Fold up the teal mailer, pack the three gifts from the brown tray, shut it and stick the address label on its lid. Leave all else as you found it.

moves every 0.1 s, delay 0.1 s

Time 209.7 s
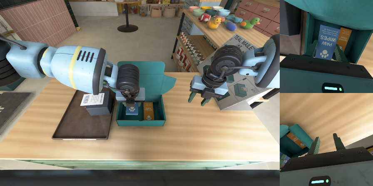C550 R567600313500600500594500466045e625523268 L493609318500598521600500502056e422530294 E500550

hold
hold
L499500500
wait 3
L500518504500501500500
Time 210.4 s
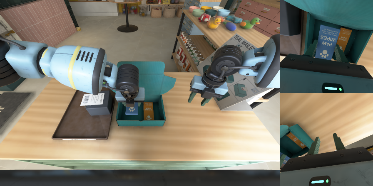C550 R567600313500600500594500466045e625523268 L492609318500598521600500502056e421530294 E500550

L500536507
L500544505
L501541502
L501535500
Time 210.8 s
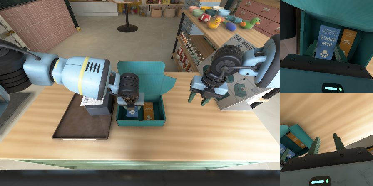C550 R567600313500600500594500466045e625523268 L492622320499598520600500501056e423538295 E500550

L500527500
L500515500
hold
hold
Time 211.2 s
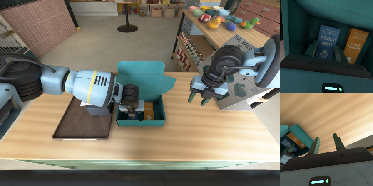C550 R567600313500600500594500466045e625523268 L492633320500598521600500501056e425545296 E500550

hold
L500504500500500500515
hold
hold
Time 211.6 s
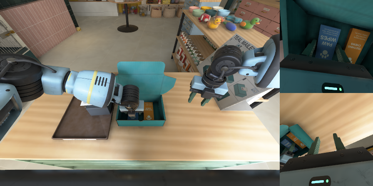C550 R567600313500600500594500466045e625523268 L492634320499598520600500501071e425546296 E500550

hold
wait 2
L500488499
L500466497e494476499
L497450496e489465497
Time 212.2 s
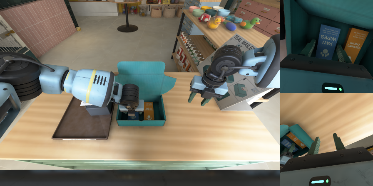C550 R567600313500600500594500466045e625523268 L492627319500598521600500501071e424541295 E500550

L492447494
L480455492
L465468490
L453482489
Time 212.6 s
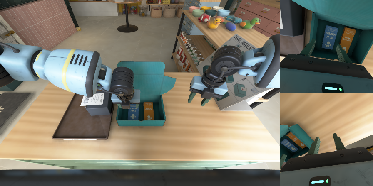C550 R567600313500600500594500466045e625523268 L486609317500598521600500501071e417531293 E500550

L447494490
L446501494500499501500e453499476
L446502501501498501500e456499472
L448502511501497501500e461502473
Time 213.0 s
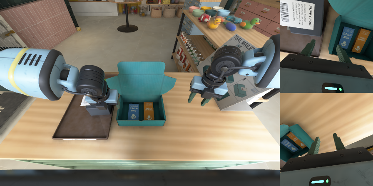C550 R567600313500600500594500466045e625523268 L460607314499598522600500502071e392528280 E500550

L450502520501496500500e469504475
L453501529502495501500
L457501535502495501500
L463499540503494501500
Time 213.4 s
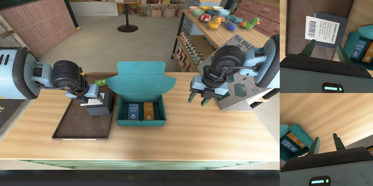C550 R567600313500600500594500466045e625523268 L442607323498597524600500508071e382529273 E500550

L468500545503494501500
L476500550503494501500e511501511
L485500553503493501500
L495500554504493501500
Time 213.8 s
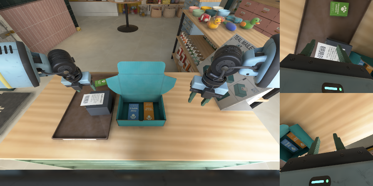C550 R567600313500600500594500466045e625523268 L428607346494596527598501519071e385531275 E500550

L503500555504494501500
L508501555503494501500
L511503554503494500500
L511510547503495500500
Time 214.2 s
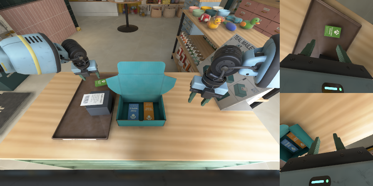C550 R567600313500600500594500466045e625523268 L429608367491595530596501527071e396534284 E500550

L509523534503497501500
L507527521502498501500
L504518510501499500500
L503507504
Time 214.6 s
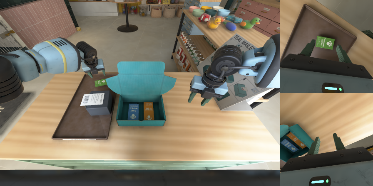C550 R567600313500600500594500466045e625523268 L432616379489594532595501531071e412543292 E500550

hold
hold
hold
hold
L499507500500499500527
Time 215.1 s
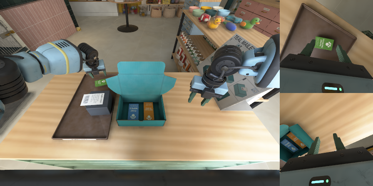C550 R567600313500600500594500466045e625523268 L433617380489594532595500531071e414545293 E500550

L498514499
L498518498500499500500
L498518498
L500522499
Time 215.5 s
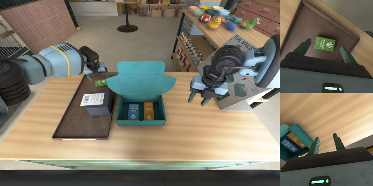C550 R567600313500600500594500466045e625523268 L432622380489594532595500533098e414548293 E500550

L500525499
L501521500
L500514500
L500507500
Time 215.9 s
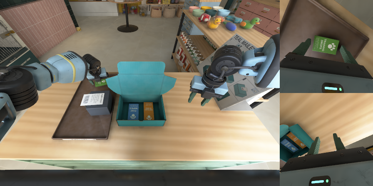C550 R567600313500600500594500466045e625523268 L432631379488594532594500533098e417553293 E500550

hold
hold
L500502500500500500466
hold
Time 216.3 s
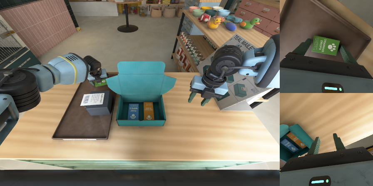C550 R567600313500600500594500466045e625523268 L432633379489594533594500533098e417554293 E500550

hold
hold
hold
hold
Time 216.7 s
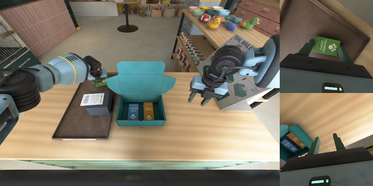C550 R567600313500600500594500466045e625523268 L432633380489594533594499533079e417554293 E500550

L498478500
L498456499e487468499
L499444494
L498449485499501500500
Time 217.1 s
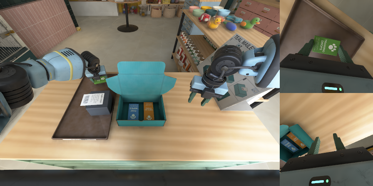C550 R567600313500600500594500466045e625523268 L432624379489594533594500533079e414548292 E500550

L497458473499503500500
L496467461500505500500
L495476452500506500500
L496482448499506500500
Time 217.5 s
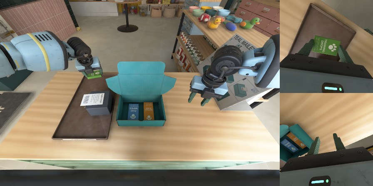C550 R567600313500600500594500466045e625523268 L431605368490594533596500529079e399534286 E500550

L498488446499506500500
L499492446499506500500e468489470
L503496446499506500500e472493472
L509498446500507500500e478496476
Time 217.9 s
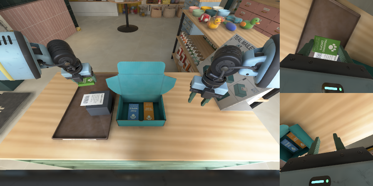C550 R567600313500600500594500466045e625523268 L430599345493594534598500520079e383527273 E500550

L517501449500507499500
L525506453499507499500
L534511461499506500500
L542514468500506500500
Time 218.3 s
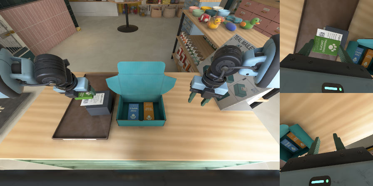C550 R567600313500600500594500466045e625523268 L437600324497594535600500510079e376527266 E500550

L547515476500505500500e527499528
L550513484499504499500
L553510492
L554507499500502499500
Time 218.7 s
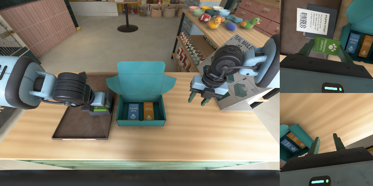C550 R567599313500600500594500466045e625523268 L456606313499594534600500503079e388527277 E500550

L554505505
L553504509e552502525
L550503510
L545502509
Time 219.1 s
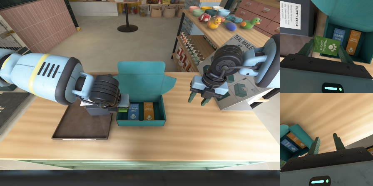C550 R567599313500600500594500466045e625523268 L480608315500594534600500501079e409529290 E500550

L530501506
L513500503
L503500501
hold
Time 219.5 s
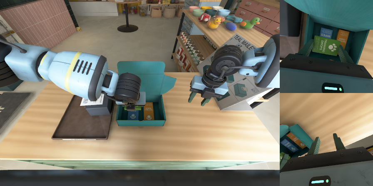C550 R567600313500600500594500466045e625523268 L493609318500594534600500501079e422531294 E500550

hold
hold
L500514506500499500500
L501528511500498500500
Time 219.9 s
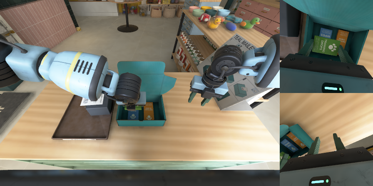C550 R567599313500600500594500466045e625523268 L493611319500594534600500502079e422532295 E500550

L501535508
L501535503
L500530500
L500521499
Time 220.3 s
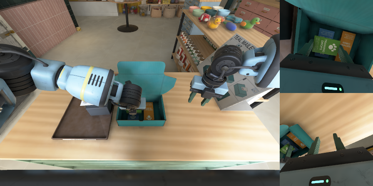C550 R567600313500600500594500466045e625523268 L494625321499594534600500503079e425540295 E500550

L500511499
hold
hold
hold
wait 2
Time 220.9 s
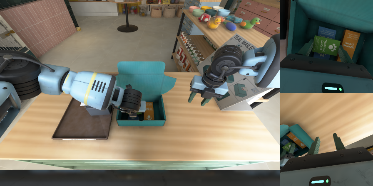C550 R567600313500600500594500466045e625523268 L494629321499594534600500503079e426544296 E500550

hold
hold
R500500500500500500516 L500500500500500500514
hold
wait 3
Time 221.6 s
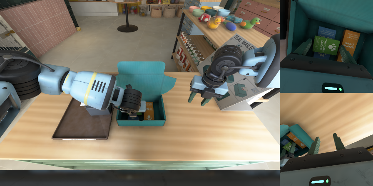C550 R567600313500600500594500466048e625523268 L494629321499594534600500503093e426544296 E500550

hold
hold
hold
L500488499e501489500
L500467498
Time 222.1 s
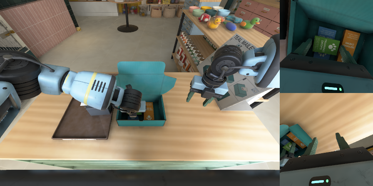C550 R567600313500600500594500466061e625523268 L494629321499594534600500503093e426544296 E500550

R498498504499504504500 L497451497496498500500
R494494511498511509500 L490447495488495498500
R492490517497515513500 L478454497484490494500
R491489519496517514500 L461468499484482489500
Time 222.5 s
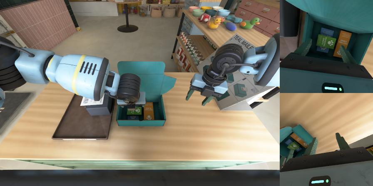C550 R566599315494600499591505459061e626524268 L492611319500596527600499506093e421533294 E500550

R491490519496517514500 L449479499486477486500
R491491520495517512500 L445484500488475485500
R492493521494518511500 L447487501488474486500e443505465
R493495522493519510500 L449488502488474486500e452504464
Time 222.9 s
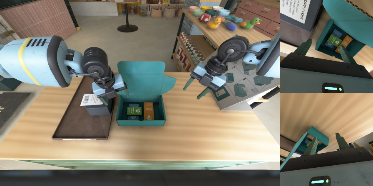C550 R563594324473596497575519436061e626527268 L473599319514599509591483538093e396532284 E500550

R494496522493519509500 L457489506488474486500
R493497522492519508500 L468491510488474487500
R494499522491519508500 L480495514487473489500
R494499523491518507500e489503511 L490496518487473490500
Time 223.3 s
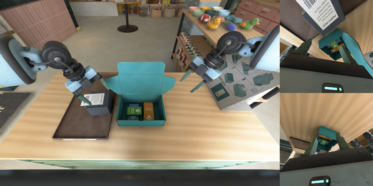C550 R559593335458591496547518414061e622530273 L453594322535594500560477577093e378536270 E500550

R495499523491518506500e487502512 L498498521487474490500
R494499523490518506500 L502499523487474490500
R494500522490518506500 L505499523487474490500e507503508
R495500521491518506500 L506500523488475491500
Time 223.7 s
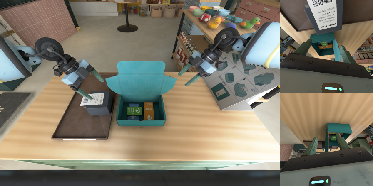C550 R557591343449586496524509403061e617531277 L452593330548588499527487595093e379538270 E500550

R497500516493514505500 L504499518491480493500
R498499509497507503500 L502500509495489496500
R499500504499503501500 L501500503498496498500
R500500501500501500500
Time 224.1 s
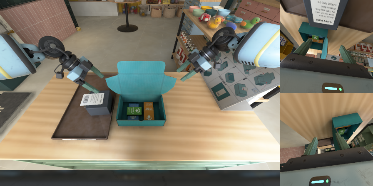C550 R556591350442582498504500400061e614533280 L453592337557582502498500600093e381538272 E500550

R500500500
hold
L499500500
hold
hold
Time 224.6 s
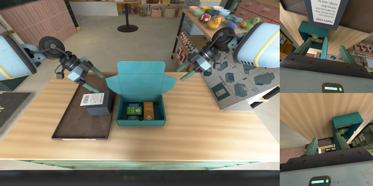C550 R556591350442582498503500400061e614533280 L453592337557582502497500600093e381539273 E500550

hold
R500500499
hold
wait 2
R495499505500501500500 L516500501500501496460
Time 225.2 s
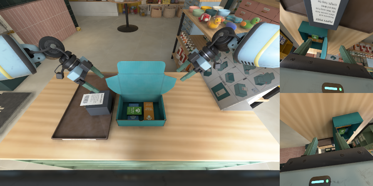C550 R556591350442582498503500400061e614533280 L453592337557582502497500600093e381539272 E500550

R490499510500502501500 L532499502500502492460
R486500508500501503500 L539497502500501491460
R484501504500501505500 L538494501500500491463
R482500500500500505500 L538492499501500491500e513503511
